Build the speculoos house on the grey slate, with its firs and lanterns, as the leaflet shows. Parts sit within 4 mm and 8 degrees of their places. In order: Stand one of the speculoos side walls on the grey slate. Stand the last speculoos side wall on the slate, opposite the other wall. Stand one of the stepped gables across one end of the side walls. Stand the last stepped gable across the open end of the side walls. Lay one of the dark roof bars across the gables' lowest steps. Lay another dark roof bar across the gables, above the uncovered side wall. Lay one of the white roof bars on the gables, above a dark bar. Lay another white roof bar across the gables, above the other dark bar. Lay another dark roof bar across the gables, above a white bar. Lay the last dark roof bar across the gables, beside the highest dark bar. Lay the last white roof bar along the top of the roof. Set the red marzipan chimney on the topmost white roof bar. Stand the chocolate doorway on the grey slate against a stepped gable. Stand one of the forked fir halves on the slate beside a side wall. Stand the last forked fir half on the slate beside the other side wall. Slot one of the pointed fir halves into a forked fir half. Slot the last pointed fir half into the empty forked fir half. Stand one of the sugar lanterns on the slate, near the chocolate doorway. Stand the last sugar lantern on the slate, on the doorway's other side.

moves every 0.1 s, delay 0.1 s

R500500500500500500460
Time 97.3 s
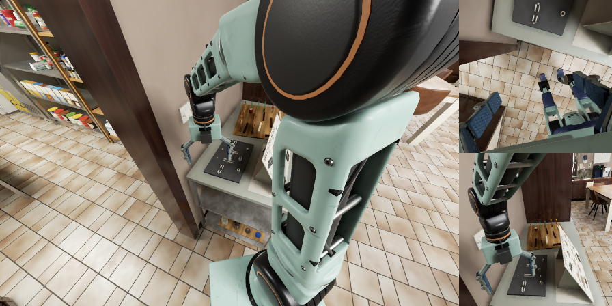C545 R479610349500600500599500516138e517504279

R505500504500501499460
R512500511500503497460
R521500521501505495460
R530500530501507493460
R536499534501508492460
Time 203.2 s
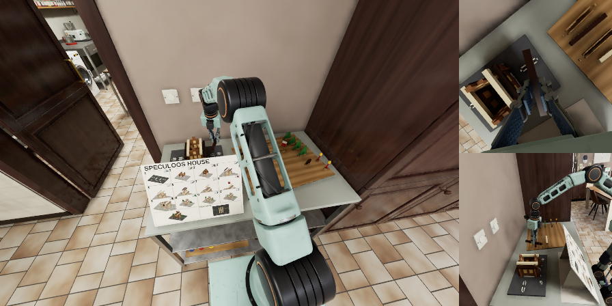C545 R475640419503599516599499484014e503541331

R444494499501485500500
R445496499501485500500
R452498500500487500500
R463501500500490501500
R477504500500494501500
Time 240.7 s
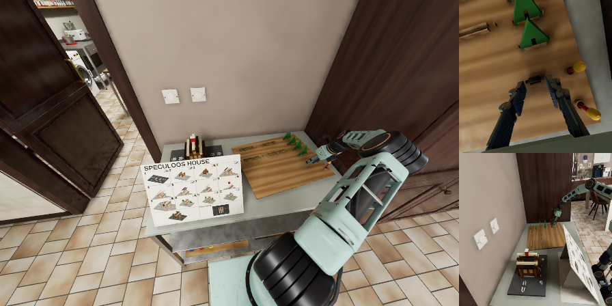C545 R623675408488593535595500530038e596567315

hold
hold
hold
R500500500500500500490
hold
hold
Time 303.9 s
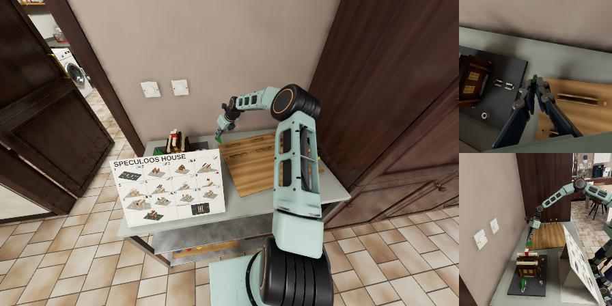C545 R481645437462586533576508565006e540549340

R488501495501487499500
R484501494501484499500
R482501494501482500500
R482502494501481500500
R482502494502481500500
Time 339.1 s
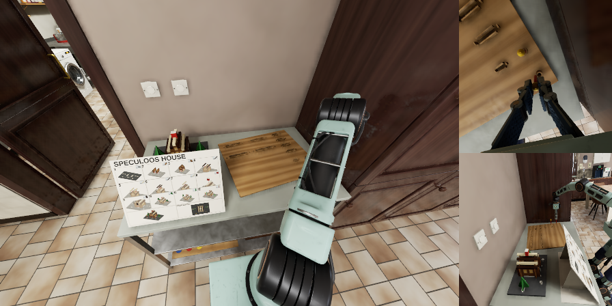C545 R618648397500600502600500502012e566551332

R448496501
R445498501499501500500
R446498501500502501500e466480498
R445498501500502501500e467483497
R446498501
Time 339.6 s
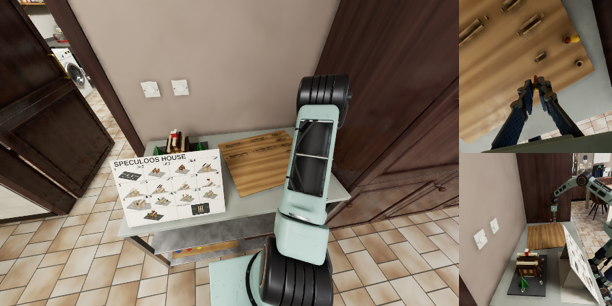C545 R590647398500600501600500499012e548538331

R446499501499501500500
R446499501
R446499501499501501500
R446498501500502501500
R445498501
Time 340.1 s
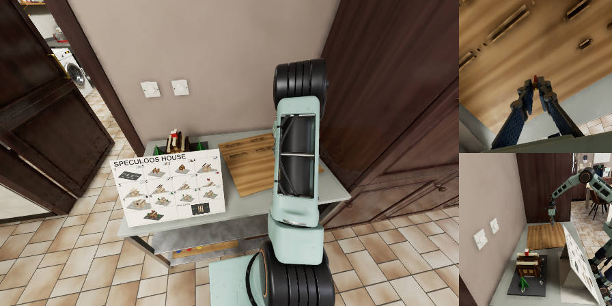C545 R560646398500600501600500497012e533531328

R446498501499501500500
R446498501
R446499501500501501500
R445499501500502501500
R446499501
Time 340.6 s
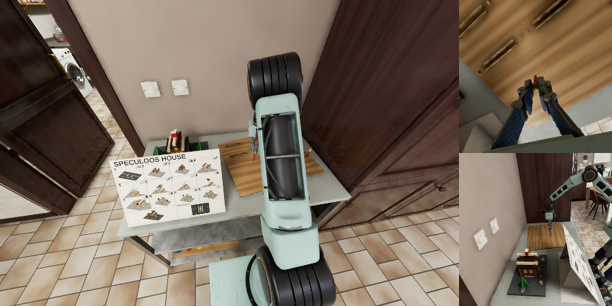C545 R530645398500600500600500495012e519528325

R445499501500501500500
R445498501500501500500
R444498501500501501500
R446499501500501501500e473507498
R445499501500502501500e472509498
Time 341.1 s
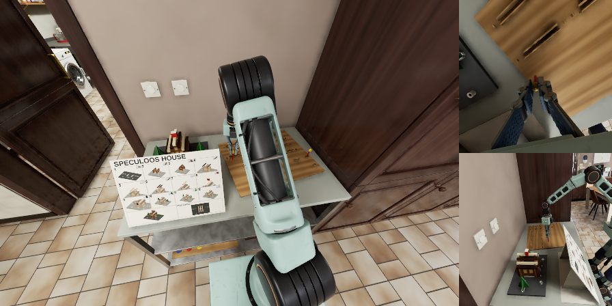C545 R500644399500600500600500492012e506530323

R446498501e476510499
R446498501500501500500e477511499
R446498501500501500500
R446499501500501500500
R447500501500501501500
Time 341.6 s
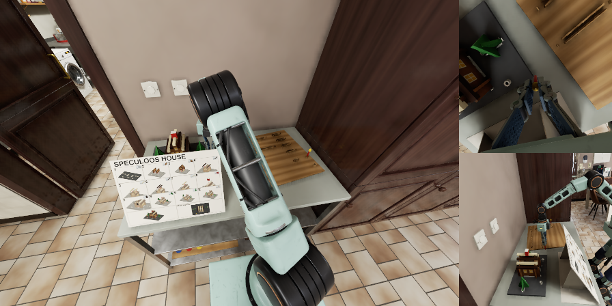C545 R471643399501600499599499490012e491536322

R455502501500501501500
R466504500
R479506500
R489506500
R496504501
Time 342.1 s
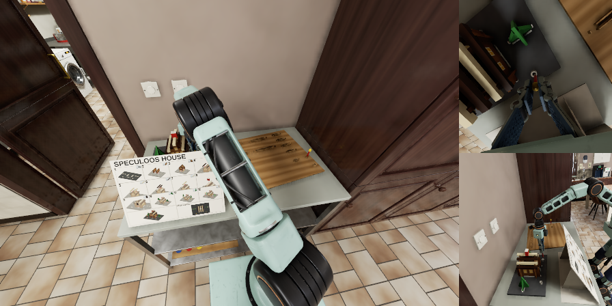C545 R452645400500600499599499488012e483544323

R499501500500501500500
R500500500
hold
R500501500
R500505500501499500500
R500510499
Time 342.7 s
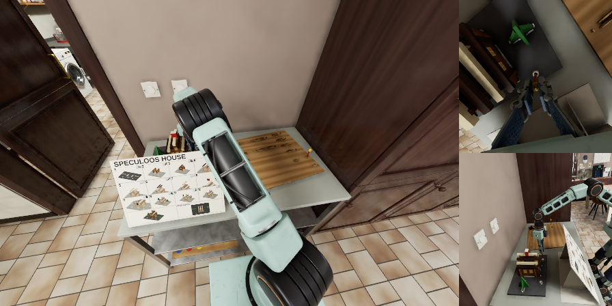C545 R451646400500600499599500487012e482545324

R500511499
R501511500
R501509500
R500508500
R500507500
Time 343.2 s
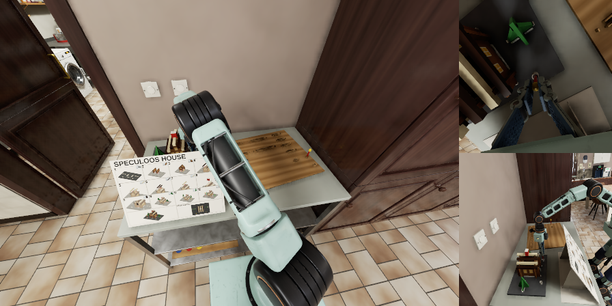C545 R451651399500600500599500488012e481547324

R500506500
R500503500
hold
hold
R500500500500500500514
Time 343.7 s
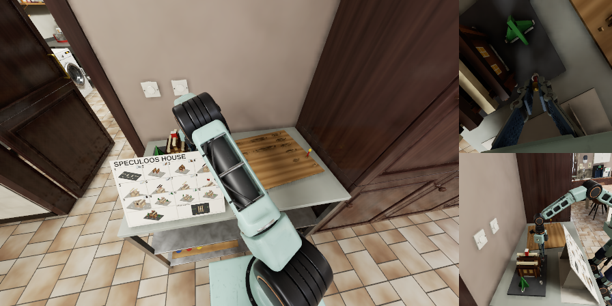C545 R451653399500600500599500488012e481548325

hold
hold
hold
R500495500
R500485500
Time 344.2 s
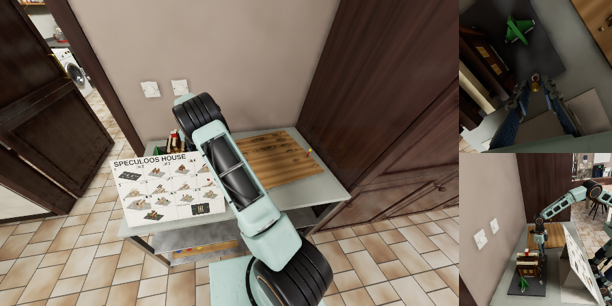C545 R451653399500600500599500488026e481548325

R503476500
R508473500
R519475501501499499506
R531480503501498499500
R542485503501497500500
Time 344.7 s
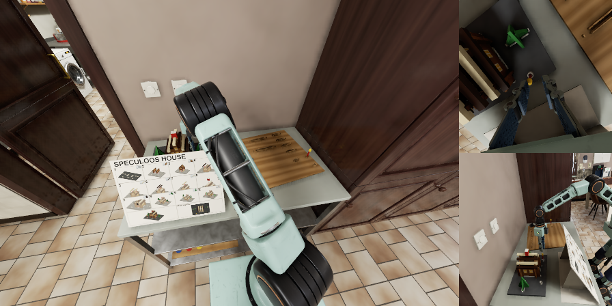C545 R457641400501600501599499489032e484541322

R551491504501496500500
R555496504501495500500
R556499504501496500500
R555501504501496500500
R556501504502496499500
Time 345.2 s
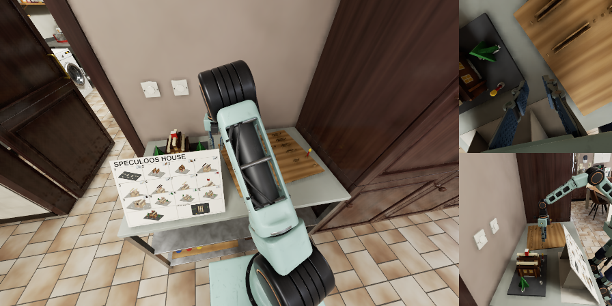C545 R485638402500600504600500497032e497531320

R555501504502496499500
R555501504501496500500e522495502
R556502504501496500500
R556502504501496500500
R557501504502496500500
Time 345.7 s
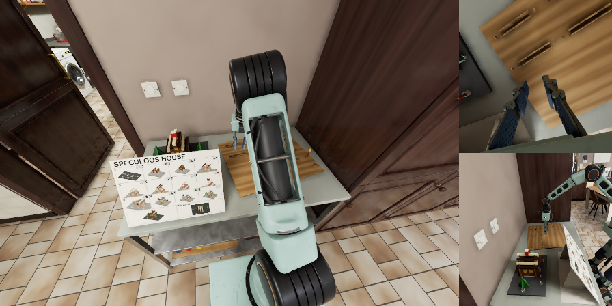C545 R516639404499600507600500505032e510527322

R556501504502496499500
R555502503502495499500
R555502504501495500500
R557502504501496500500
R556501504502496500500
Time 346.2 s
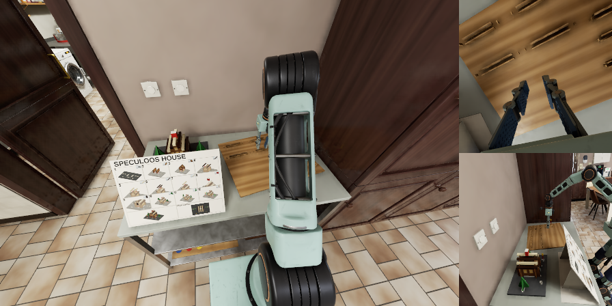C545 R546639406498600509599501514032e526528324

R555501504502496500500
R556501504502496500500
R556502504502496500500
R555501504502496500500
R556501504502496500500
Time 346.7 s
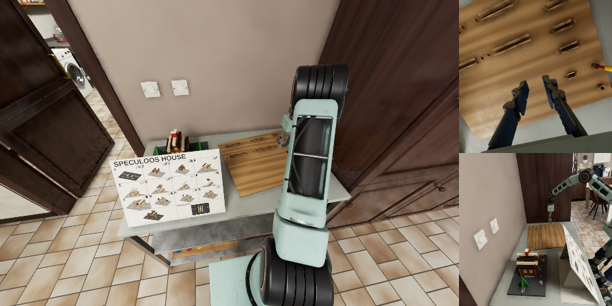C545 R576640408497599512598501521032e542533328

R556502504502496500500
R555502504502496500500
R556502504502496500500
R551504504501496500500
R544506503501497500500
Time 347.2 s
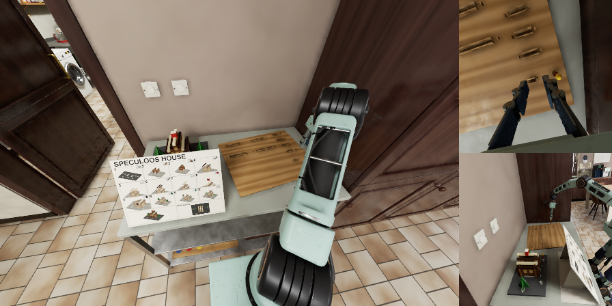C545 R606641411495599515596501529032e561545330

R530507503502498500500
R516507502
R506505502
hold
hold
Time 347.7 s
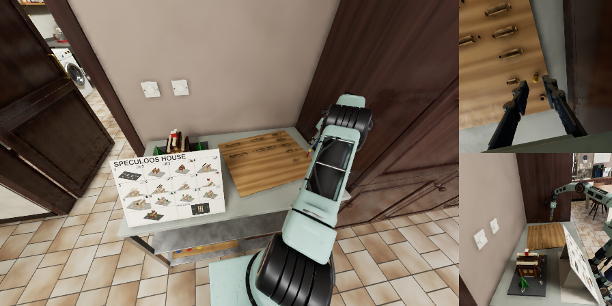C545 R618644412494599516595501532032e571556332

R500500500
hold
R500504501499499500500
R499511501499499499500
R498518502
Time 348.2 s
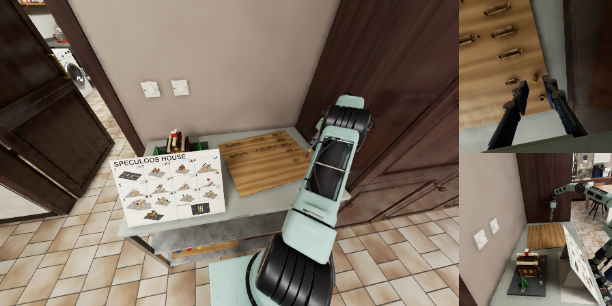C545 R618645412494599515595501532032e571557332

R498520503
R499518503
R500513502
R499507501
hold
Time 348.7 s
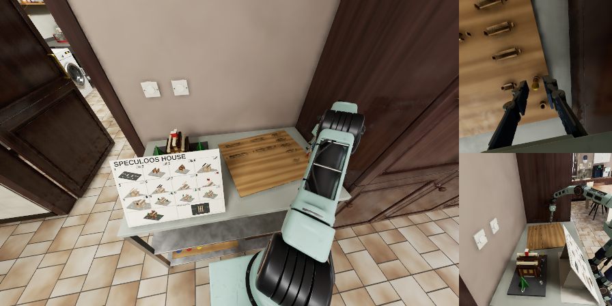C545 R617654413495599515595500532032e571561334

R500500500
R500500500500500500476
hold
hold
hold
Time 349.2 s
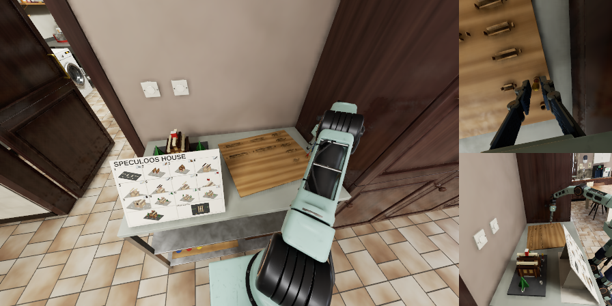C545 R617655413495599515595500532015e571562334

hold
hold
hold
R500500500500500500490
hold
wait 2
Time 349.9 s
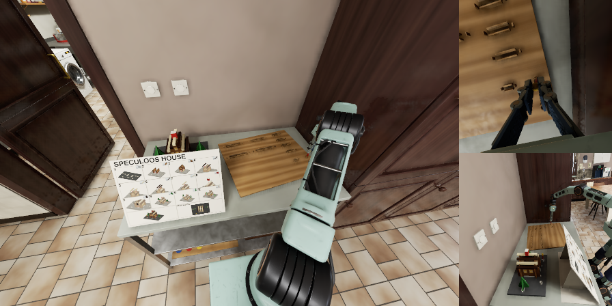C545 R617655413495599515595500532012e571562334

hold
R500491500
R498482500
R484478496e485475497
R468482492e474463495
R456484489499501500500
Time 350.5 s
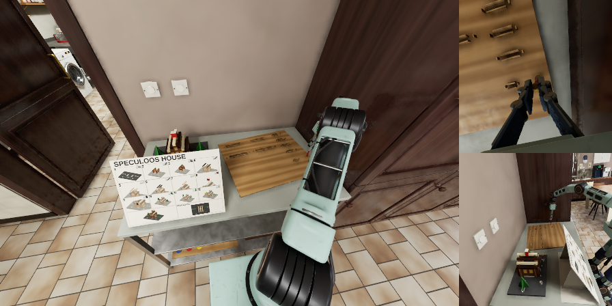C545 R614649413494599515595500532012e568556333

R449486487499501500500
R447488486499501500500
R446488486
R447489487499501501500
R446489487
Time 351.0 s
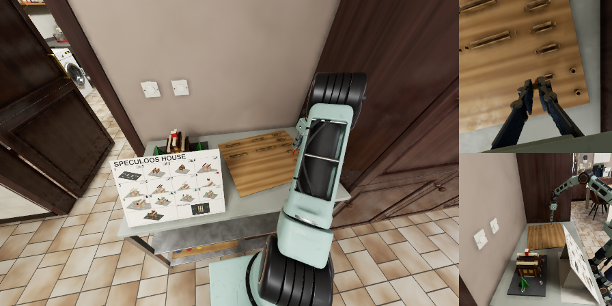C545 R588641406496599515595499531012e551534327

R447489487500501501500
R447489487500501500500
R447489487499501500500
R446489488499501501500
R446490488499501501500
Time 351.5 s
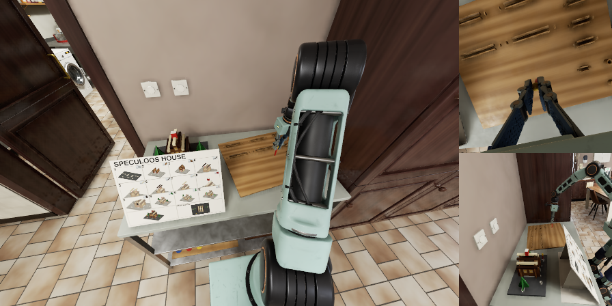C545 R559635399496599516596499529012e535521317

R445491489
R444492490500501500500
R445493491
R445494492500501501500
R445494493
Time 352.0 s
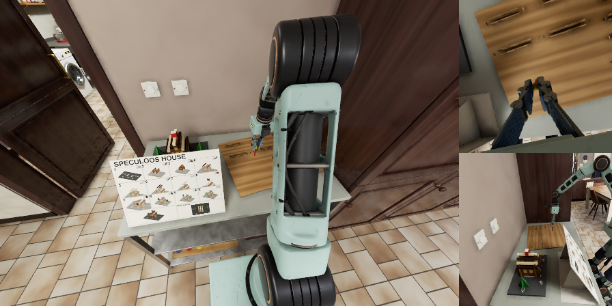C545 R529630393496599516596499527012e523515308

R444495494499501501500
R444496494499502500500
R444498495
R443498496e476503497
R444499497501501501500e476505498
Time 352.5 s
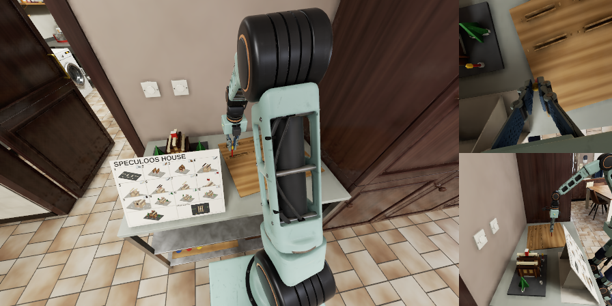C545 R499628390497599515597500524012e512514304

R443500498e476506500
R445501499500501501500
R445501499500501501500
R444502500
R444503501501501500500
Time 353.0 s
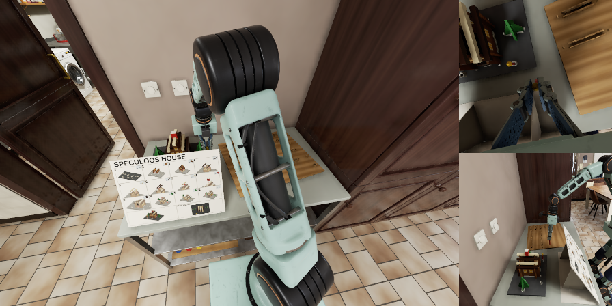C545 R468628388496599516598500522012e498518304

R444504502
R443504502500501501500
R444504502500501501500
R445505501
R445507501501501501500
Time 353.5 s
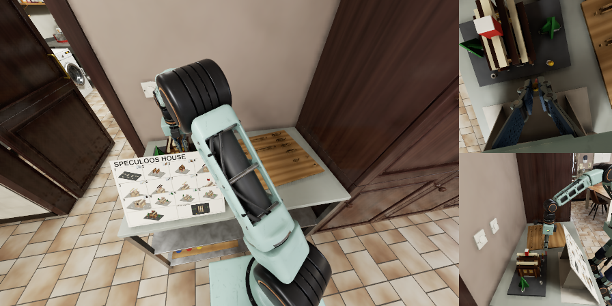C545 R437630389497599515598500520012e483529309

R446510502501501501500
R446515502501501501500
R450521502
R463525501
R476526501500500501500
